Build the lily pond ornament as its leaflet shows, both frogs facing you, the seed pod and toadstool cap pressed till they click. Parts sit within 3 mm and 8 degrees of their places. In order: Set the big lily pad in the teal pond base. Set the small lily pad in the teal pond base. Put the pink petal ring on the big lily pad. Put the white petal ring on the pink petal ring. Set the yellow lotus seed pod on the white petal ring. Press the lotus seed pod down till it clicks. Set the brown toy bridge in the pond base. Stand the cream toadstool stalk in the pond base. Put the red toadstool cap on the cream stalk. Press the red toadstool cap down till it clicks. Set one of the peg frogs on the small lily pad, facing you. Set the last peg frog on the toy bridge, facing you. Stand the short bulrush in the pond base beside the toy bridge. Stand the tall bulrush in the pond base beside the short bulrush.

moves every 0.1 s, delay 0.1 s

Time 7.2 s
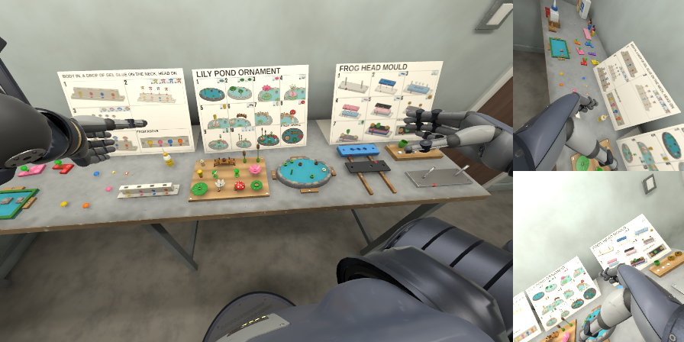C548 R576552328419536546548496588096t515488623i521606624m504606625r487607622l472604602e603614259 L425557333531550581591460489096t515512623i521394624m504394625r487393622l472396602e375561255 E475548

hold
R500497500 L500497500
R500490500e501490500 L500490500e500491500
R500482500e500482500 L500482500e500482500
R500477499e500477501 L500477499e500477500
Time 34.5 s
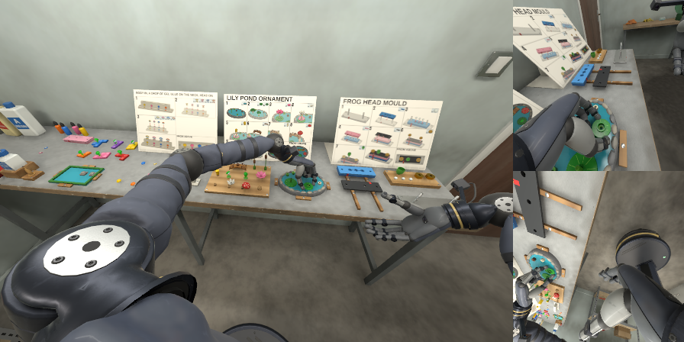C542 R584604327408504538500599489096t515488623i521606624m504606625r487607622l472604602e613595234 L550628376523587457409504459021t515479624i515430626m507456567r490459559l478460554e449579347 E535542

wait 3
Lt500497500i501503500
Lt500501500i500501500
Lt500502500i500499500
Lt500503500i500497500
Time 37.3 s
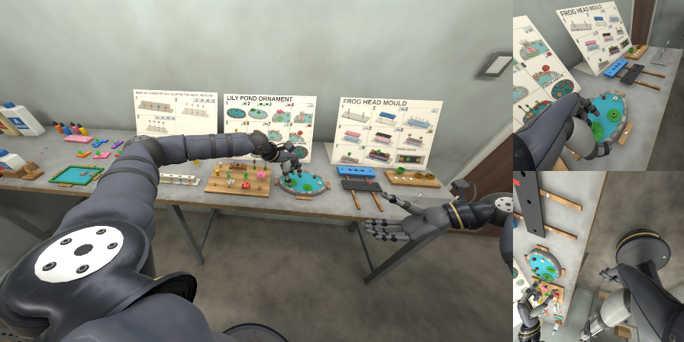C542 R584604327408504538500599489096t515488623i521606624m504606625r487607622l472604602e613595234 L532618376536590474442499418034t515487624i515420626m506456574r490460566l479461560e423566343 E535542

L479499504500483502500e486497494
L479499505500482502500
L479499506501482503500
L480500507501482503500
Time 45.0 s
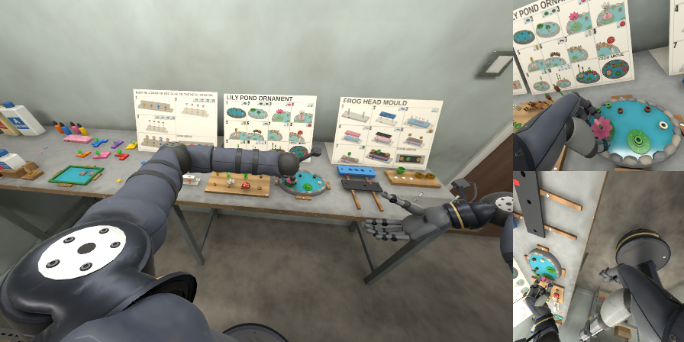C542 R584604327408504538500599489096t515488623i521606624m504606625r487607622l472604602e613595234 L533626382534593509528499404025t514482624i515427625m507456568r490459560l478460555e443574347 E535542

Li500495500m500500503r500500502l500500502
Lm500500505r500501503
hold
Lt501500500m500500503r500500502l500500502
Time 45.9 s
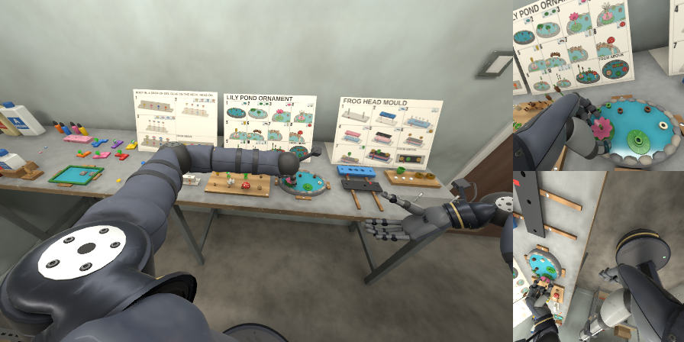C542 R584604327408504538500599489096t515488623i521606624m504606625r487607622l472604602e613595234 L533625382535593509528499404030t515485624i515422625m507457574r490460566l479461560e443574347 E535542

L487486499500497500500e489491500
L474485499500493500500e483488499
L462488499500489500500
L454493499500487501500
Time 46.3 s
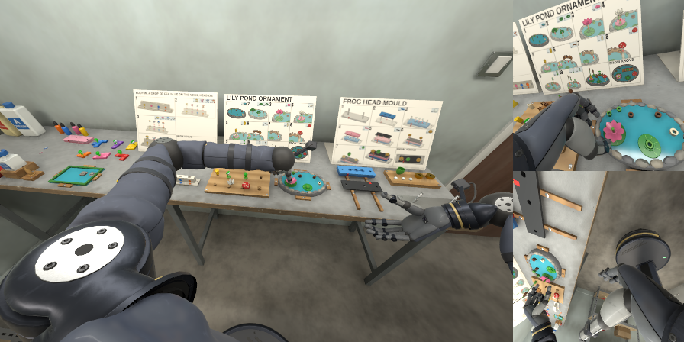C542 R584605327408504538500599489096t515488623i521606624m504606625r487607622l472604602e613595234 L523620382534593513537499407030t515485624i515422625m507457574r490460566l479461560e435571347 E535542

L451497499499486501500
L451498500499486501500
L451499500500487501500
L450500499500487501500
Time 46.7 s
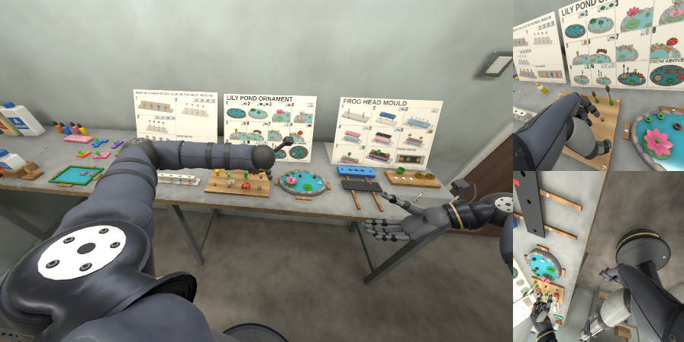C542 R584604327408504538500599489096t515488623i521606624m504606625r487607622l472604602e613595234 L501619381529594519555499417030t515485624i515422625m507457574r490460566l479461560e421569342 E535542

L451501499500486501500
L452502499500486501500e472488486
L456504499500487500500e473490485
L461506500500489500500e478492486
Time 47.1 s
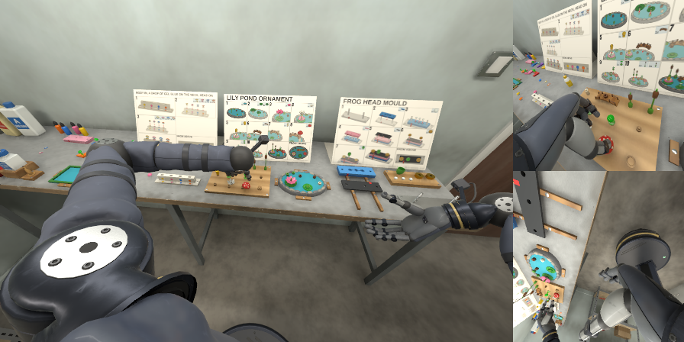C542 R584604327408504538500599489096t515488623i521606624m504606625r487607622l472604602e613595234 L480619381525594525571500429030t515485624i515422625m507457574r490460566l479461560e408565335 E535542

L472509500499493501500e485495490
L483510500e491499493
L492511499
L498508500
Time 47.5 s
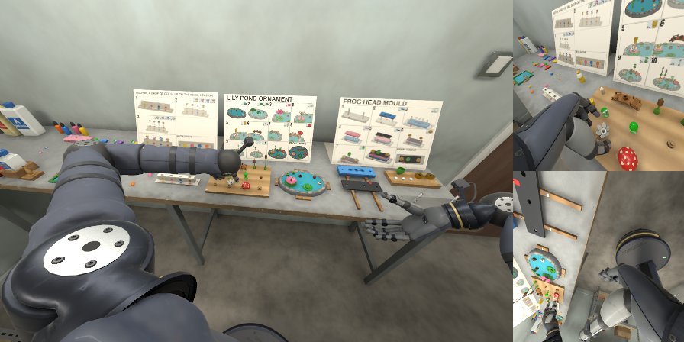C542 R584604327408504538500599489096t515488623i521606624m504606625r487607622l472604602e613595234 L471624381523594525575500434030t515485624i515422625m507457574r490460566l479461560e404564332 E535542

L500504500
hold
hold
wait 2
L500505500t500498500i500501500
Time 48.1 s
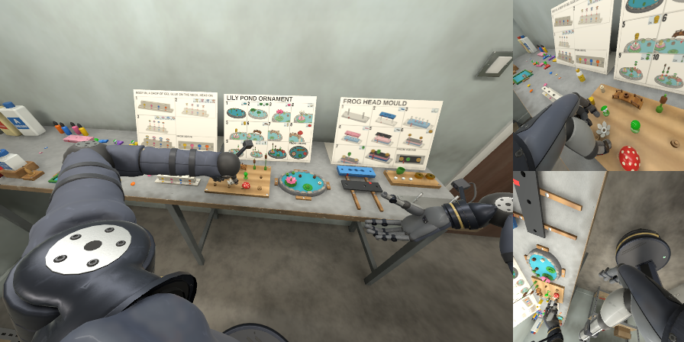C542 R584604327408504538500599489096t515488623i521606624m504606625r487607622l472604602e613595234 L471625381522594525575500434030t515485624i515422625m507457574r490460566l479461560e404564332 E535542

L500510500t500494500i501506500m500500498r500500499l500500498
L500511500t500497500i500503500m499500500r499500500l500501500
L500509501t500497500i500503500
L500505500t500494499i500505499m500500498r500499498l500500499
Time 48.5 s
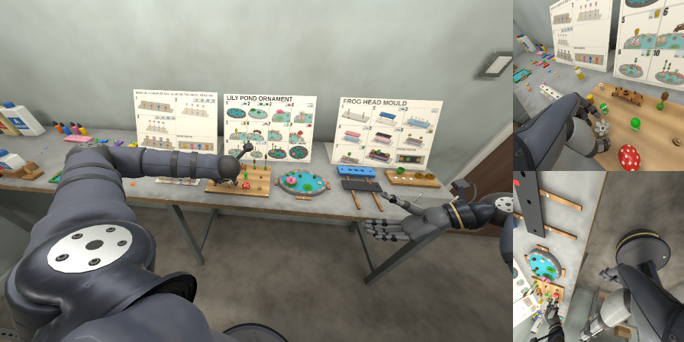C542 R584604327408504538500599489096t515488623i521606624m504606625r487607622l472604602e613595234 L472629381522594525575500434024t515481625i515426625m506457574r490460565l479461559e404566332 E535542

L500502500t500498500i500502500m501500500r501500500l500499500
Lt500501500i500499500m500500501r500500501
Ll500500501
Lt500496500i500503500
hold
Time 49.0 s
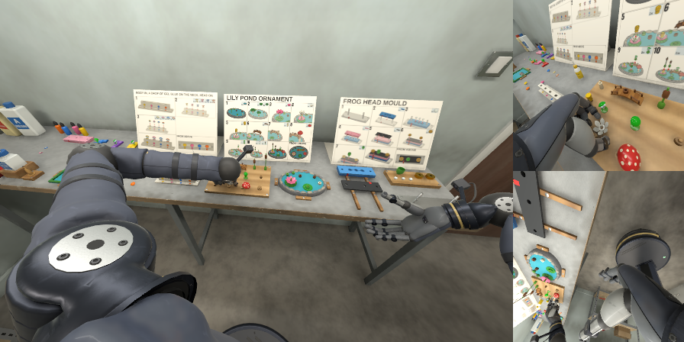C542 R584604327408504538500599489096t515488623i521606624m504606625r487607622l472604602e613595234 L471630381522594525575500434023t515480624i515427625m506457574r490460566l478461559e405566332 E535542

Lt500495500
Lt500496500i500504500
Lt500496500
Lt500496500i500504500
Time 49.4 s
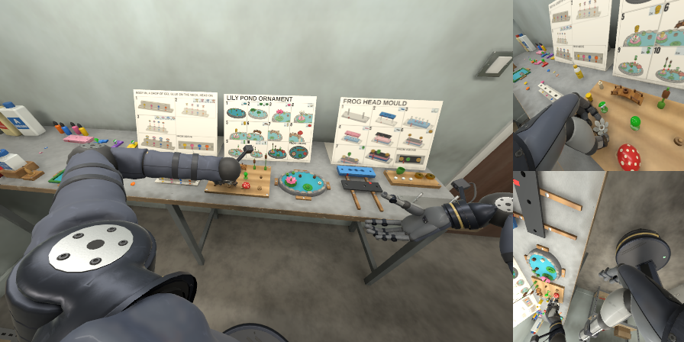C542 R584604327408504538500599489096t515488623i521606624m504606625r487607622l472604602e613595234 L472630381522594525575500434014t515473624i516432625m506457574r490460566l478461560e405566332 E535542

Lt500501500i500502500
Lt500497499i500504499m500500499r500500499l501500499
L500498500t500495499i500505499m500500497r500500497l501500497
L502491500t500493499i500505499
L506484500m500500497r500500497l500500497
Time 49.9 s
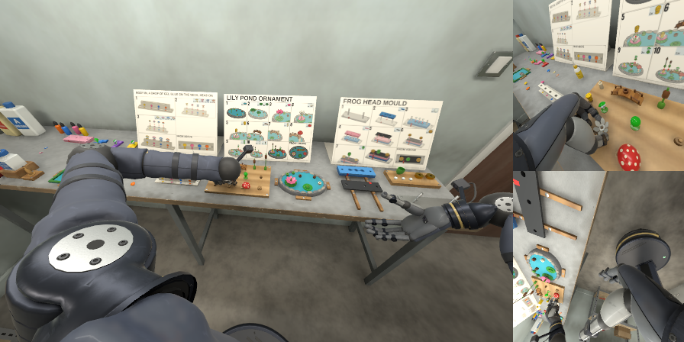C542 R584604327408504538500599489096t515488623i521606624m504606625r487607622l472604602e613595234 L472629381522594525575500434012t515472624i515433625m506457572r490460564l479461558e404565332 E535542

L520480499500499500500m500500497r500500497l500500498
L536480499500498500500i501506499m500500497l500499498
L548485500500498500500m500500497r500499498
L553490500500497500500e550509525
